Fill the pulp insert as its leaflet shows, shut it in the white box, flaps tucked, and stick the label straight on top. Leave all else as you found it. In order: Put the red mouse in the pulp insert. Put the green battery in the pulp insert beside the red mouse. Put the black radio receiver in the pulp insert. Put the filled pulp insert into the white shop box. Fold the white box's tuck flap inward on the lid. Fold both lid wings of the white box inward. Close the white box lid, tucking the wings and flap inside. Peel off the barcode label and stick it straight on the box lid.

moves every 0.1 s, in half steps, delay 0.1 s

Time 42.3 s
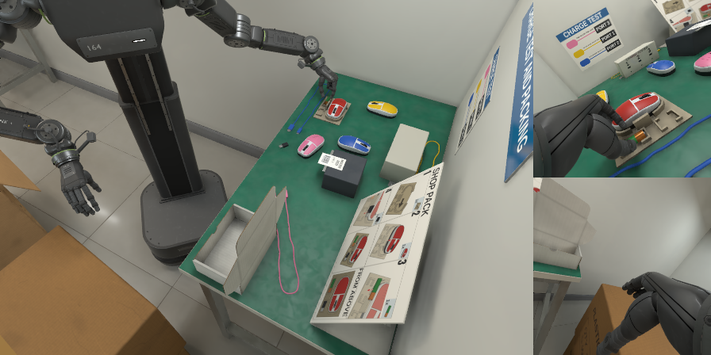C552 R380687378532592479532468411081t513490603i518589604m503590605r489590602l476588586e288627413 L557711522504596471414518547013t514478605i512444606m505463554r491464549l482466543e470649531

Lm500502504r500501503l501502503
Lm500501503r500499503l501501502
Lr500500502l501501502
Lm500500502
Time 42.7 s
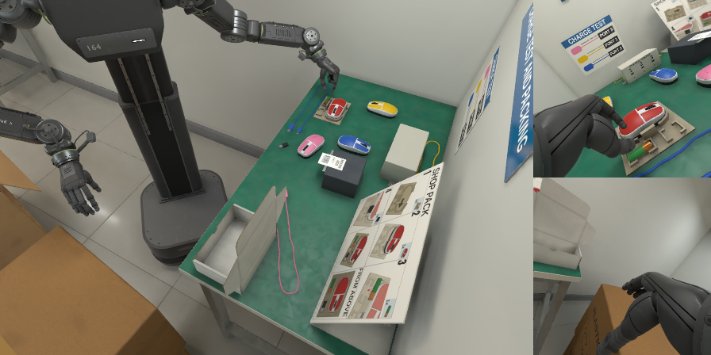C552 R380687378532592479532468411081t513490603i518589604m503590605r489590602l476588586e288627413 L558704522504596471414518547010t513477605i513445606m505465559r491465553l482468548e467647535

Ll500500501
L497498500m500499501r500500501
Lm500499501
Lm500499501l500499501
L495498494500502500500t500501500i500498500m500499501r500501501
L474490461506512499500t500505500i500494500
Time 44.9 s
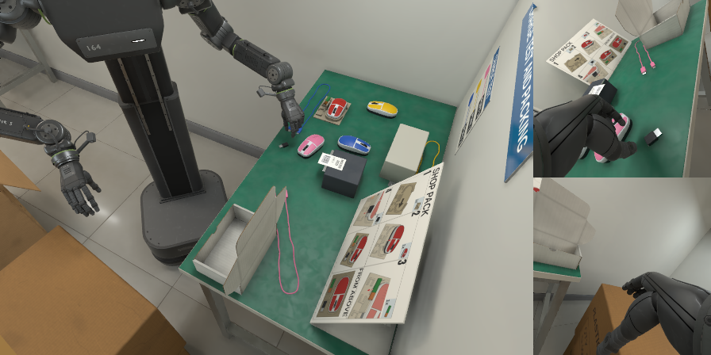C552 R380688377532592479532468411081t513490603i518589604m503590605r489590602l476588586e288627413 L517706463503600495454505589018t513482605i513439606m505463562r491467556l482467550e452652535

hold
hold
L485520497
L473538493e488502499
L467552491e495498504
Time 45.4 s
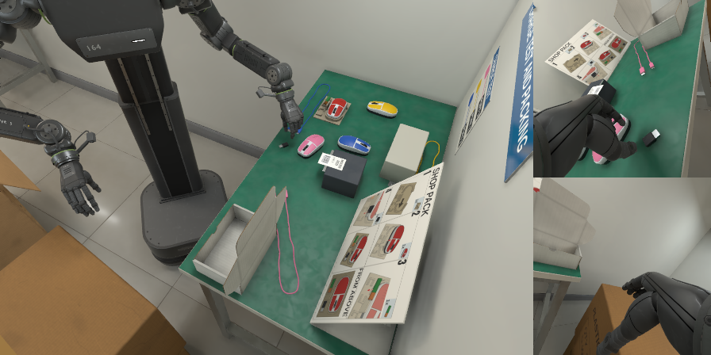C552 R380688377532592479532468411081t513490603i518589604m503590605r489590602l476588586e288627413 L515707462502600495455506589018t513482605i513439606m505463562r491467556l482467550e452653534

L470556493
L480552497
L488546499
L494532501
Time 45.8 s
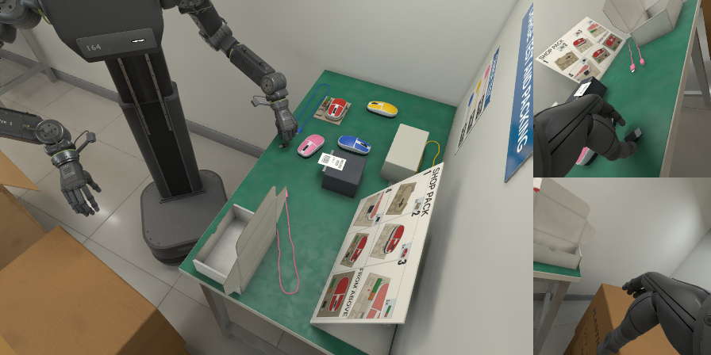C552 R380688377532592479532468411081t513490603i518589604m503590605r489590602l476588586e288627413 L511716461503600495455506589018t513482605i513439606m505463562r491467556l482467550e451653534

L497518500
hold
hold
hold
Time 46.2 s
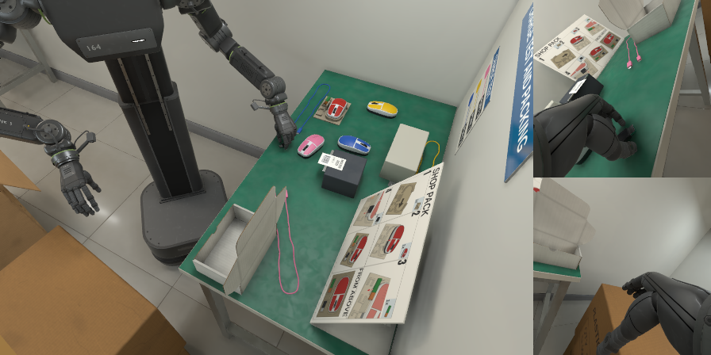C552 R380688377532592479532468411081t513490603i518589604m503590605r489590602l476588586e288627413 L511719461503600495455506589018t513482605i513439606m505463562r491467556l482467550e451654533

hold
hold
L502500501
hold
L500500503
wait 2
L500500503t500493500i500507500
L503500502500498500500
L503500502t500493500i500507500
Lt500494500i501507500
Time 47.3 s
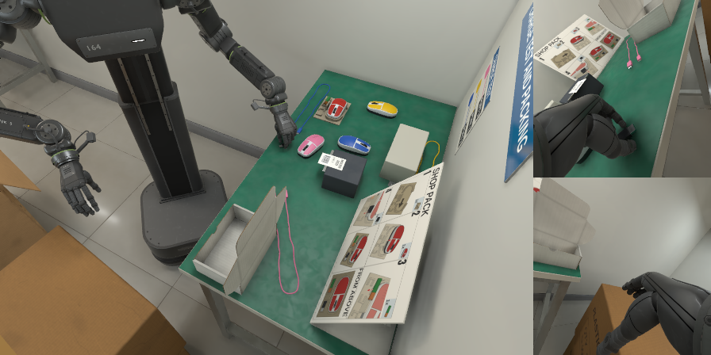C552 R380688377532592479532468411081t513490603i518589604m503590605r489590602l476588586e288627413 L511719461502600495455506589011t513477605i513444606m505463562r491467556l482467550e451653534

L500500503500498500500t500494500i501507500
Lt499496499i500504499
Lt500494498i501506498r500500499
Lt501490496i502511496m500500498r500500498l501500498
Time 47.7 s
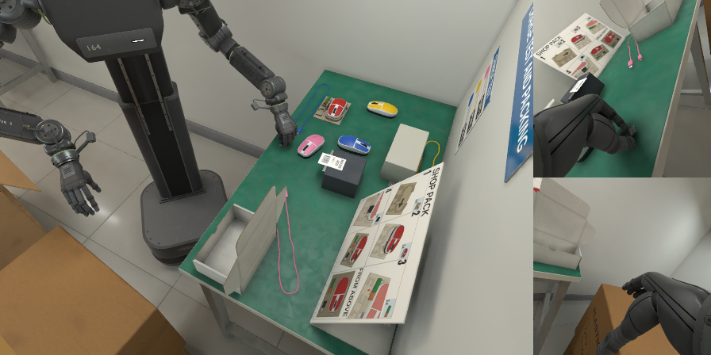C552 R380688377532592479532468411081t513490603i518589604m503590605r489590602l476588586e288627413 L511719461502600495454505588005t513474605i513448606m505463562r491467556l482467550e451654533

Lt501486495i502514495m500500497r500500497
L500500500l501500498
L500496500t501487496m500500497r500500498l501500498
L502472501r500500498
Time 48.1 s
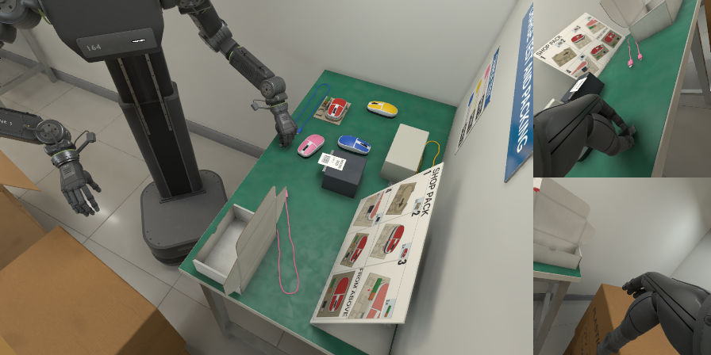C552 R380688377532592479532468411081t513490603i518589604m503590605r489590602l476588586e288627413 L511719461503600495453505588004t513473604i513449606m505463560r492467553l482467548e450654533

L505448506500498500500m500500497r500500498l500500498
L513432520497492500500
L525432536493486500500m500500497r500500498l500500498
L543442559488476499500
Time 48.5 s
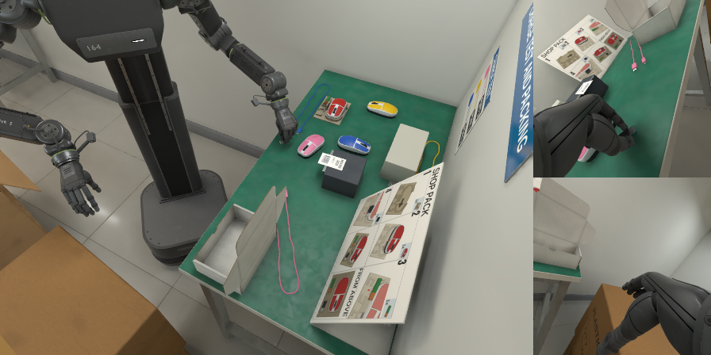C552 R380688377532592479532468411081t513490603i518589604m503590605r489590602l476588586e288627413 L512713462503600495452506588004t513473604i513449606m506463556r492467551l482467546e450652535

L561454580485468497500m500500498r500499498l500499498
L573468596482462497500e485476527
L582480605484460495500m500499498e489480522
L584488609482460494500e495484516
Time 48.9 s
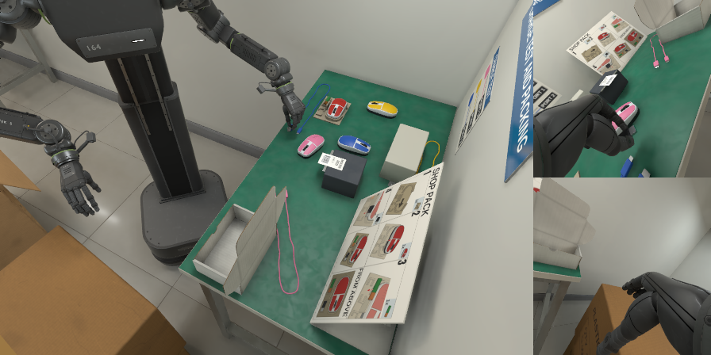C552 R380688377532592479532468411081t513490603i518589604m503590605r489590602l476588586e288627413 L520705472505599489440512579004t513473604i513449606m506463554r492466549l482466544e449648540

L587494611483460493500r500499499l500499499e502488511
L586502613483460493500
L586508613484458491500
L584514612483456490500
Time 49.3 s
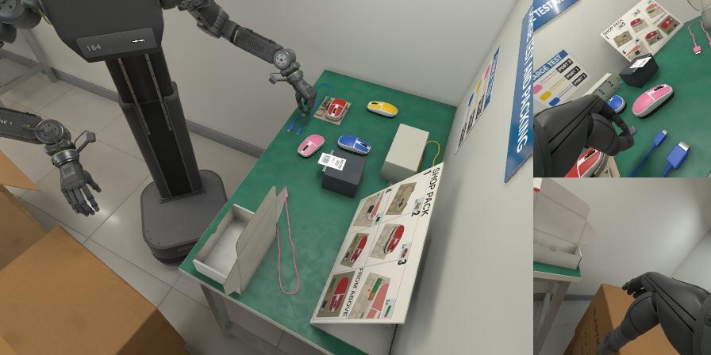C552 R380687377532592479532468411081t513490603i518589604m503590605r489590602l476588586e288627413 L534704489510598481425521563005t513473604i513449606m506462552r492465548l482465543e449646542

L580518604484456488500r500499499
L559518578489468492500
L534512545495480494500
L515506521
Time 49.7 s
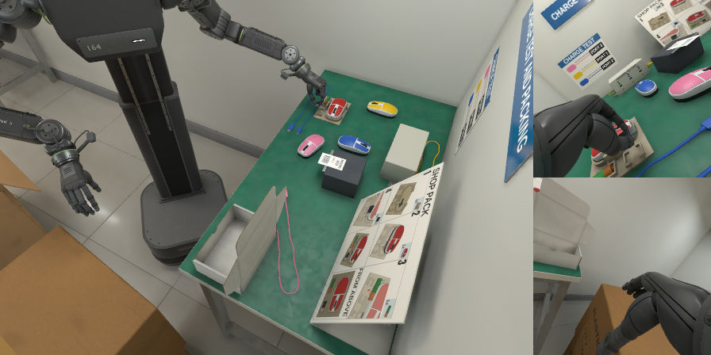C552 R380687378532592479532468411081t513490603i518589604m503590605r489590602l476588586e288627413 L546706505520595475415529544005t513473604i513449606m506462552r492464547l482465542e451647541

hold
hold
hold
hold
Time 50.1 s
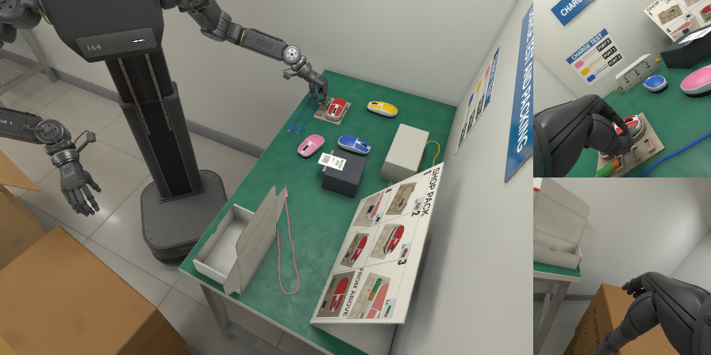C552 R380687378532592479532468411081t513490603i518589604m503590605r489590602l476588586e288627413 L548706507522594475414531540005t513473604i513449606m506462552r492464547l482465542e451648540

L501516498500496500500
L504530498500494500500
L504540498500494500500
L503540500
L500530500
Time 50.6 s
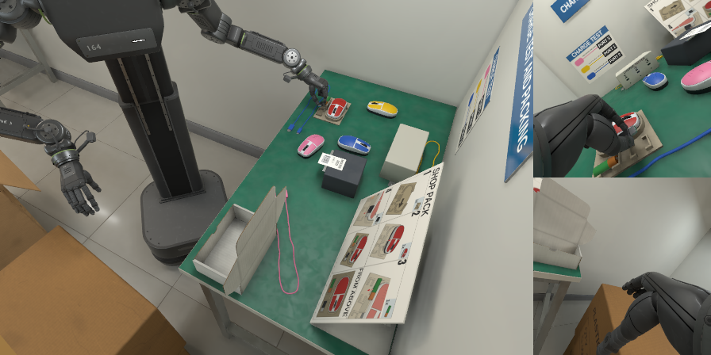C552 R380687378532592479532468411081t513490603i518589604m503590605r489590602l476588586e288627413 L549710507523594476413531538005t513473604i513449606m506462552r492464547l482465542e452650538

L500518500
hold
hold
hold
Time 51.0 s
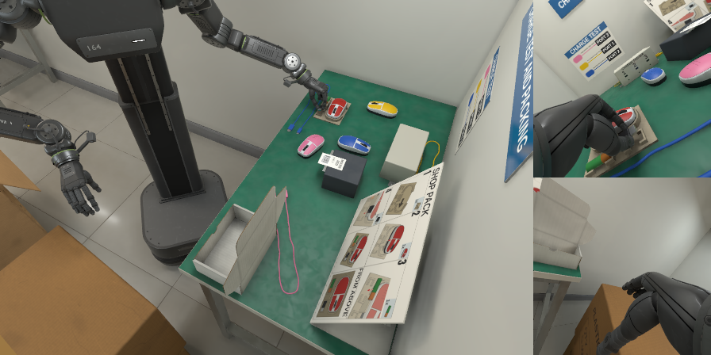C552 R380687378532592479532468411081t513490603i518589604m503590605r489590602l476588586e288627413 L549714507523594476412531537005t513473604i513449606m506462552r492464547l482465542e452652536

hold
L498502499500498500500
L498506499
L498510499
L497510500
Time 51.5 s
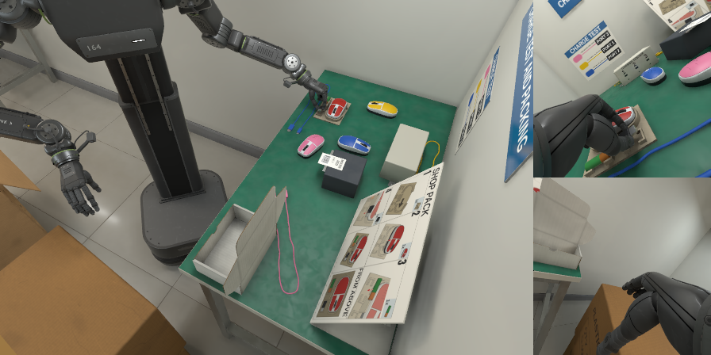C552 R380687378532592479532468411081t513490603i518589604m503590605r489590602l476588586e288627413 L549714507523594476412531537005t513473604i513449606m506462552r492464547l482465542e452652535

L499508502t502488496
L498506503
L498504506
L498502506503500500500
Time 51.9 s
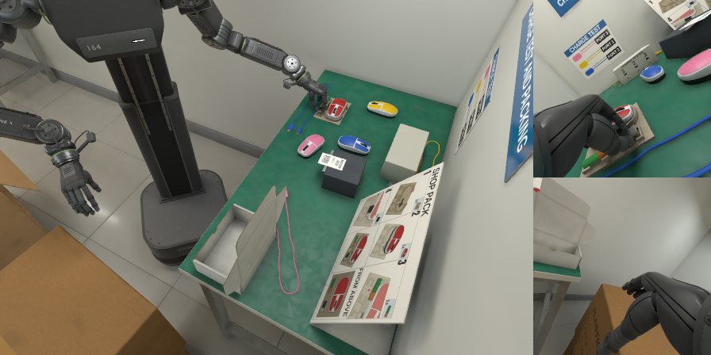C552 R380687378532592479532468411081t513490603i518589604m503590605r489590602l476588586e288627413 L549716507523594476412531537005t513473604i513450606m506462552r492464547l482465542e452653535

L499504504509500504500
L500504500516500512500
L501506498523502517500
L502508497526502519500
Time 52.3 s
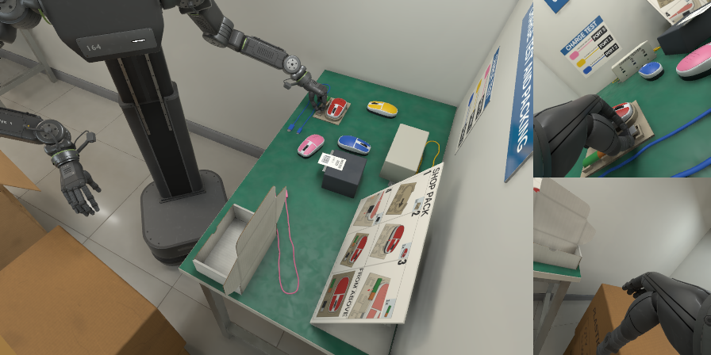C552 R380688377532592479532468411081t513490603i518589604m503590605r489590602l476588586e288627413 L549716507520596481411526538005t513473604i513449606m506462552r492464547l482465542e453651536

L505508496526502519500
L505506496524500518500
L504504498518500513500
L501502498511500508500
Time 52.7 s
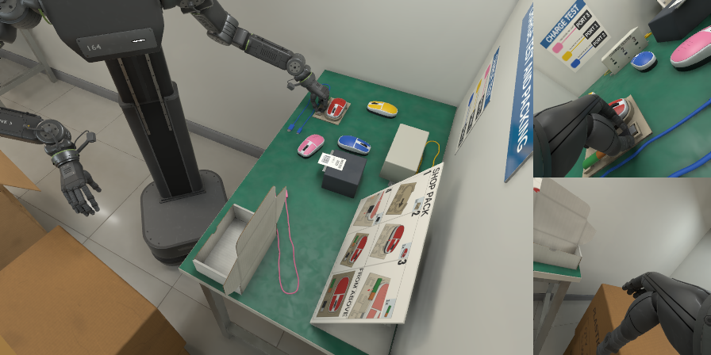C552 R380687378532592479532468411081t513490603i518589604m503590605r489590602l476588586e288627413 L549718507510599494410512542005t514473604i513449606m506462552r492464547l482465542e457650537

L500502500
hold
hold
hold
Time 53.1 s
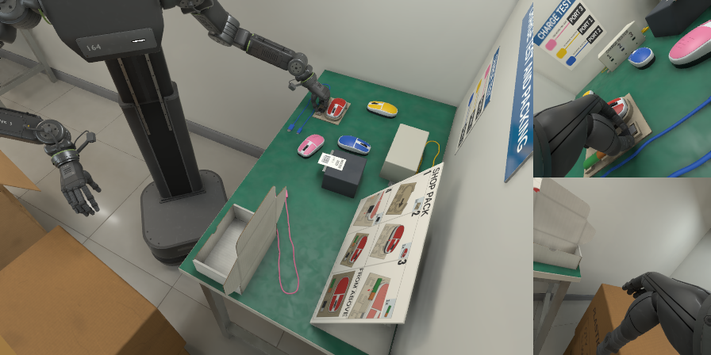C552 R380688377532592479532468411081t513490603i518589604m503590605r489590602l476588586e288627413 L549718507508600497410508542005t514473604i513449606m506462552r492464547l482465542e458650536

Lt501491498i502510497
Lt500497499i500503499
Lt500501500i500499500
Lt500502500i500499500
Lt500503500i500499500
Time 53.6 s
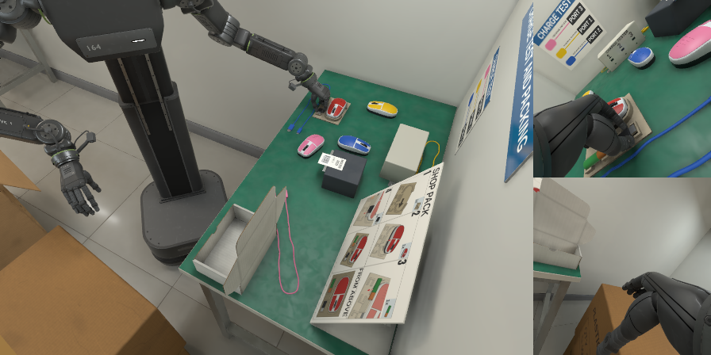C552 R380688377532592479532468411081t513490603i518589604m503590605r489590602l476588586e288627413 L549718507508600498410508542006t514473604i513448606m506462552r492464547l482465542e458650536

Lt500503500i500498499
Lt500505500i499497499
Li499496500
Lt500505501
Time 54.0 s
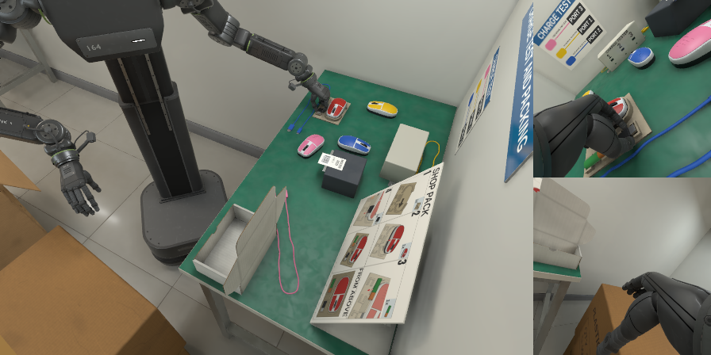C552 R380688378532592479532468411081t513490603i518589604m503590605r489590602l476588586e288627413 L549718507508600497410508542008t514475604i513447605m506462552r492464547l482465542e458650536

L499494502t500501500i499496500
L499488502t500499500
L499472502i500497501
L499458502i500499501
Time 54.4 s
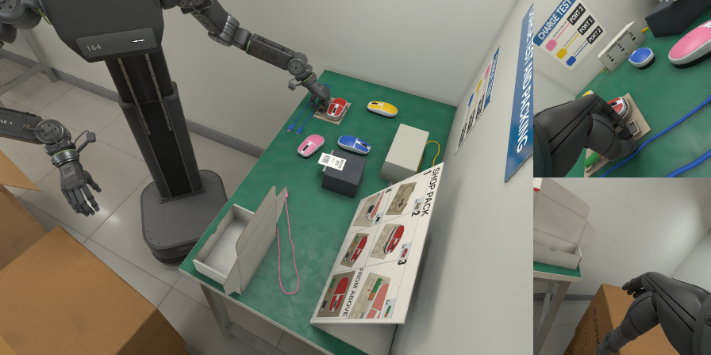C552 R380687378532592479532468411081t513490603i518589604m503590605r489590602l476588586e288627413 L549717507508600497410508542013t514478604i512443605m506462552r492464547l482465542e458650536

L500434500m500501502r500500501l500500501
L500418500i500502499m500501506r500501503l500501503
L500432500t499500500m500502506l501502505
L500456500m500500505r500501505l500501503
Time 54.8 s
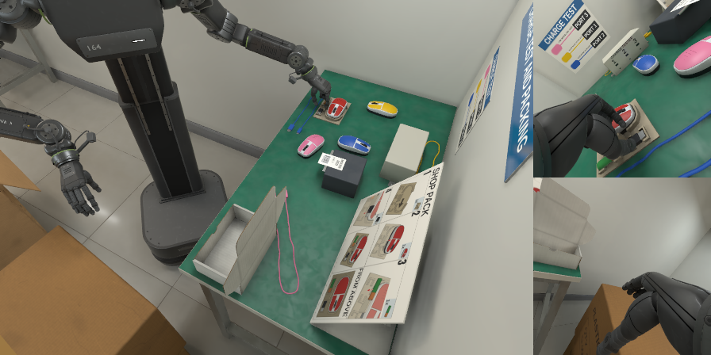C552 R380687377532592479532468411081t513490603i518589604m503590605r489590602l476588586e288627413 L549709507508600498410508542012t514478604i512443606m506463555r492465548l482465544e457648539

hold
Lm500499503l500500501
Lr500500502
Ll500500501
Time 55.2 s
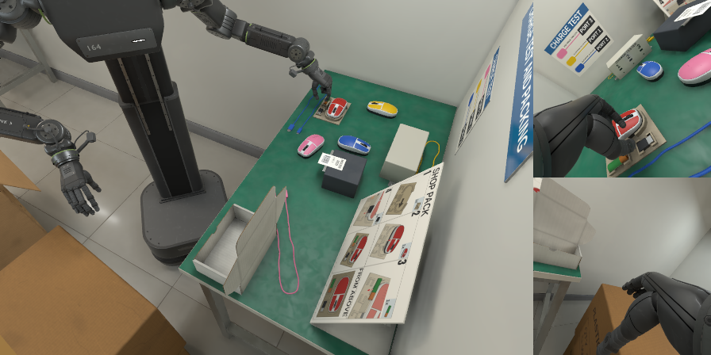C552 R380687378532592479532468411081t513490603i518589604m503590605r489590602l476588586e288627413 L549704507508600498410508542012t513478604i512443605m506463560r492466553l482466547e456646541

Lm499500501r500500502l500500501
Ll500500501
Ll501501502
Lt499506502i500492501m500499505r500501501
Lt499524501i499473498m499491520r499499513l501502505
Lt499540494i502459491m498461534r497481535l499494525
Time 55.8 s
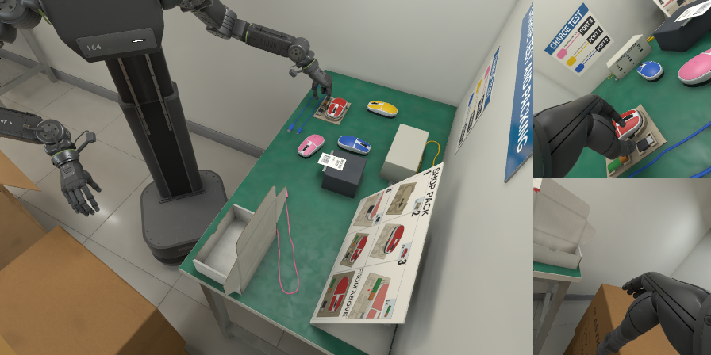C552 R380687378532592479532468411081t513490603i518589604m503590605r489590602l476588586e288627413 L549704507508600497410508542019t512482606i512438606m505463565r492466556l482468550e456646541

Lt499542486i502462487m497435524r496445538l495466538
Lt499530485i503474487m498438506r497426516l490434519
Lt501515489i504486491m501463493r500444496l493435493
Lr502474490l496464484
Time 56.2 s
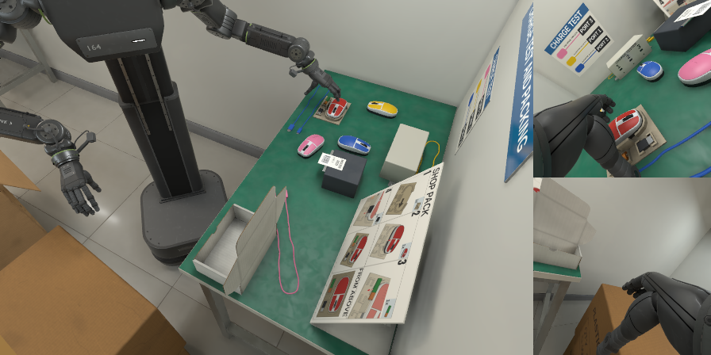C552 R380687378532592479532468411081t513490603i518589604m503590605r489590602l476588586e288627413 L549704507508600497410508542081t511528593i515394592m502397595r488404596l475419587e456646541

Lt501502497r501492495l500487489
L506498502502496501500t500498502i501503503m500503503r501503503l502502502
L533494512501478508500t500492506i500509507m500509507r500510508l503508508
L568490523504456515500t500489509i500512509m500512509r500512509l502509508
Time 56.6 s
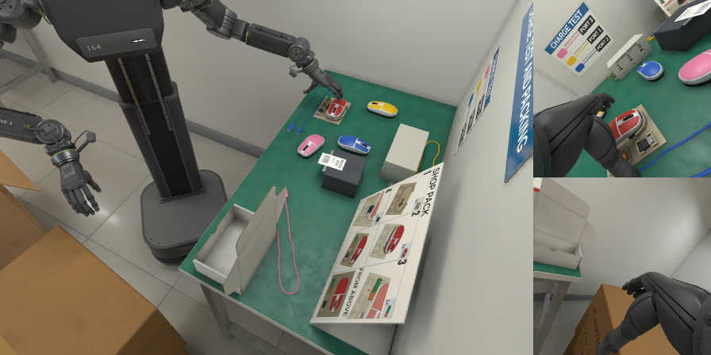C552 R380687378532592479532468411081t513490603i518589604m503590605r489590602l476588586e288627413 L549703507507600498409508541081t512529591i518392591m503392593r490392591l475399575e456646540

L593492532503440522500t500490507i500511508m500511508r500506504l501503503
L601496535504434525500i500505503m500505503r500505503l500502502
L577498527503448520500t500496502i500504502m500503502
L547496517t500502499i500503501l500502502
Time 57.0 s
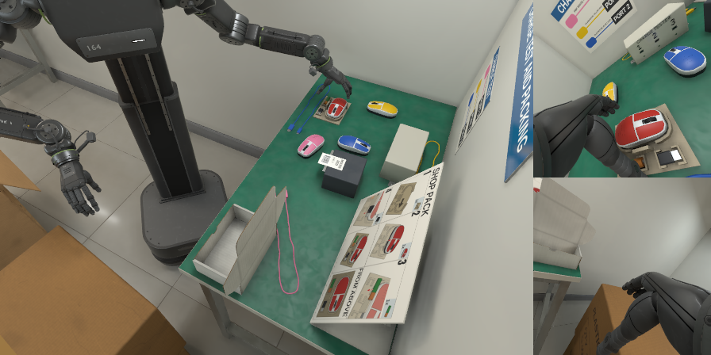C552 R380687377532592479532468411081t513490603i518589604m503590605r489590602l476588586e288627413 L562703512496600499401496513081t512518599i517403600m503403601r490402598l476405581e467649534

Lt500505497i500501501
Lt501500500
Lt500498501i500499500m500501500
Lt500493503i500502501m500502501
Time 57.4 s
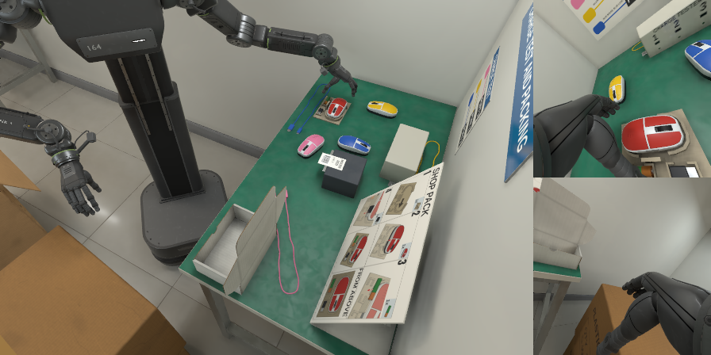C552 R380688377532592479532468411081t513490603i518589604m503590605r489590602l476588586e288627413 L566703513493600500400493504081t513519599i517405601m503404602r490404599l476406582e474649530

Lt500498501i500501500m500499500
Lm500499500
L498502499m500499499
L498520499i500499500
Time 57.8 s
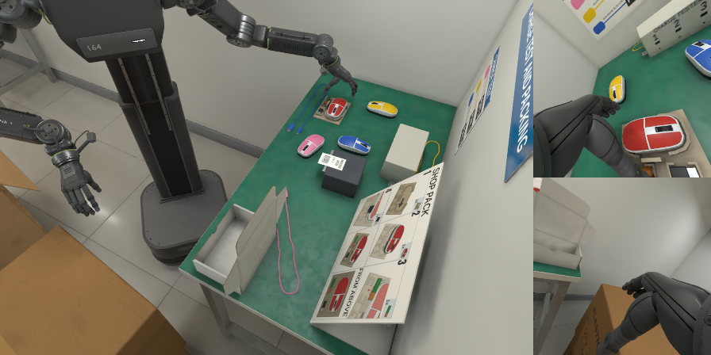C552 R380688377532592479532468411081t513490603i518589604m503590605r489590602l476588586e288627413 L566703513493600500400493504081t513516600i517406601m503404602r490404599l476406582e474649530

L498538499
L498548499
L498548499
L498544499
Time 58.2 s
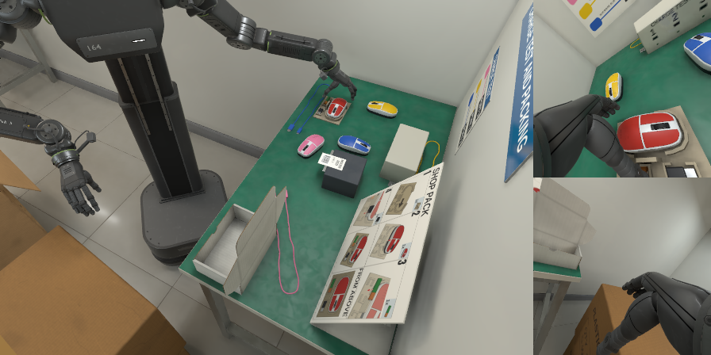C552 R380687377532592479532468411081t513490603i518589604m503590605r489590602l476588586e288627413 L566708513493600500400493504081t513516600i517405601m503404602r490404599l476406582e474650529

L499540502
L500538500
L500536500
L497526500
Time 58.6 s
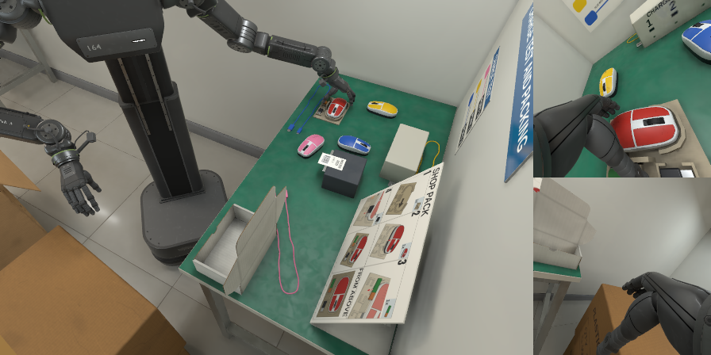C552 R380687377532592479532468411081t513490603i518589604m503590605r489590602l476588586e288627413 L566715513493600500400493504081t513516600i517405601m503404602r490404599l476406582e475651526

L499516502
hold
hold
hold
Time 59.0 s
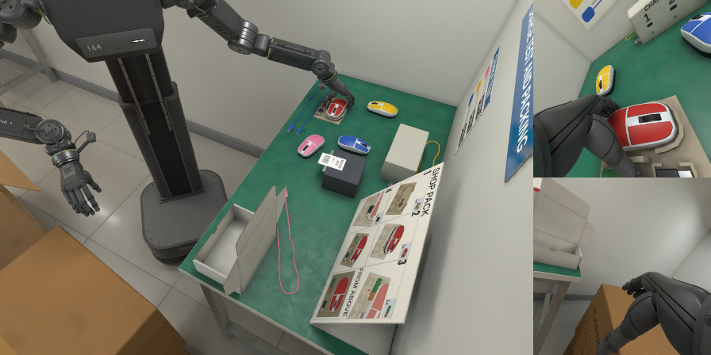C552 R380688377532592479532468411081t513490603i518589604m503590605r489590602l476588586e288627413 L566718513493600500400493504081t513516600i517405601m503404602r490404599l476406582e476652525

hold
Lt500494503i500506503m500505503r500506503l500509506
Lt500489504i500512504m500511503r500511503l501513508
Lt500488504i500512504m500512503r500512503l501512506
Lt500490502i500509502m500499500l500503502
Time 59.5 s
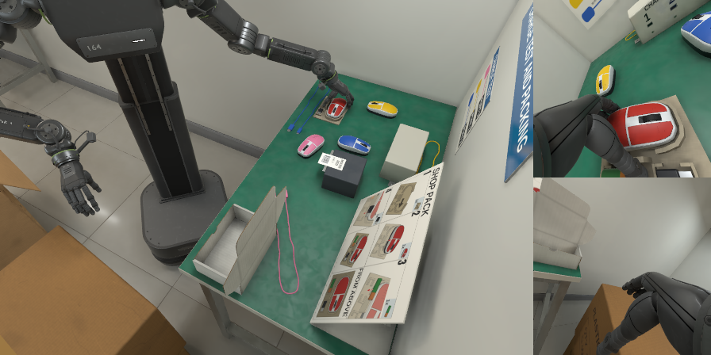C552 R380688377532592479532468411081t513490603i518589604m503590605r489590602l476588586e288627413 L566718513493600500400493504081t513510603i517413604m503410604r490412601l477417588e476652525

Lt500494502i500499500m500501501r500502501l500497499
Lt500485503i500503501m500504501r500503501
Lt500476504i500509503m500507502
Lt500474503i500511503m500507501
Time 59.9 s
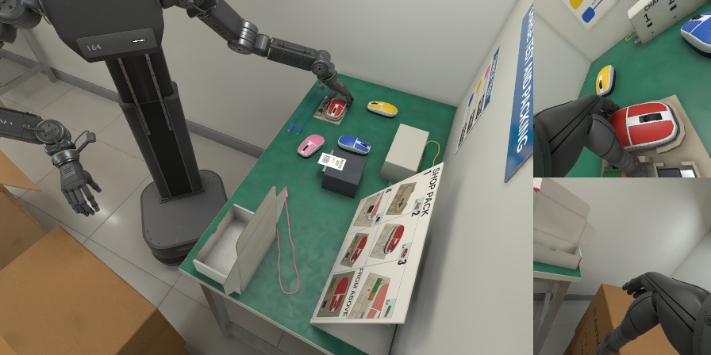C552 R380688377532592479532468411081t513490603i518589604m503590605r489590602l476588586e288627413 L566717513493600500400493504081t513508604i518413604m503410605r489412602l477417588e476652525

L500500500t500472503i499516504m500512501r501505501l500501500
Ll500502501
hold
Lt501473503
hold
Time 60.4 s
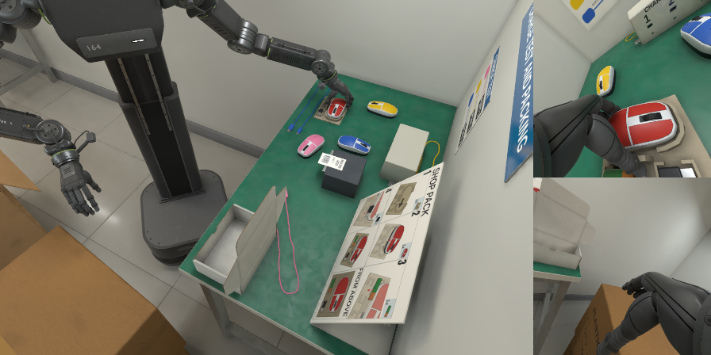C552 R380688377532592479532468411081t513490603i518589604m503590605r489590602l476588586e288627413 L566717513493600500400493504081t512508604i518413605m503411605r489412602l477419589e475652525

hold
L497480500
L497458500
L499438502
L500432500
L499448502
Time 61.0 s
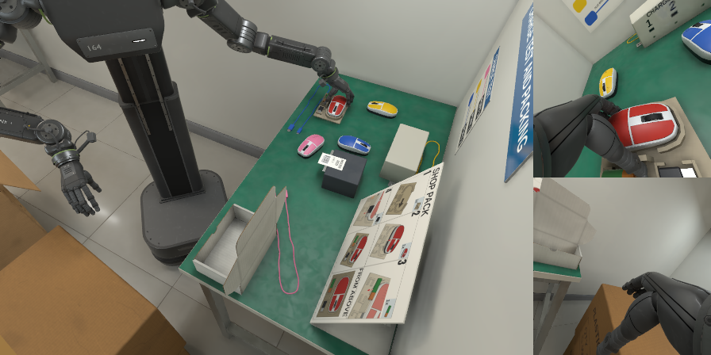C552 R380688377532592479532468411081t513490603i518589604m503590605r489590602l476588586e288627413 L566713513493600500400493504081t513508604i517414605m503411605r489413602l477419589e475651527

L500468500
hold
hold
L497496500
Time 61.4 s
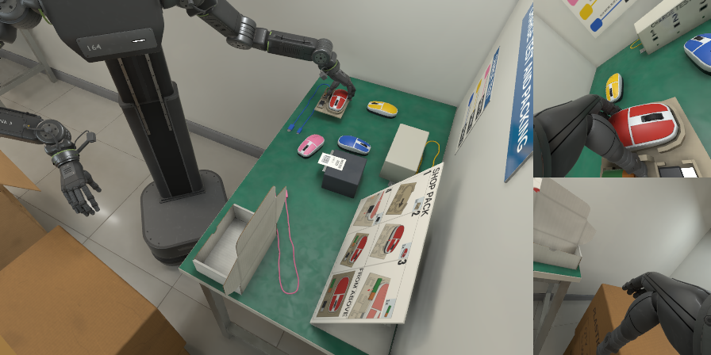C552 R380687377532592479532468411081t513490603i518589604m503590605r489590602l476588586e288627413 L566707513493600500400493504081t513508604i517414605m503411605r489413602l477419589e474650529

hold
Lt499472503i499514503
hold
hold
